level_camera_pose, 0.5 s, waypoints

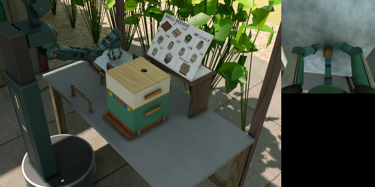R -191 1292 2160, 0 100 0, 31 0 -95, 41, tips 0 -29 153, 24 14 153, -25 14 152. Base. Camera 1360, 1 61 80, 100 -1 0
R452823790500600500531500405041t500500500i500500500m500500500 B500500500

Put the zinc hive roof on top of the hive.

R452824790500600500531500405035t500506500i495497500m503497501
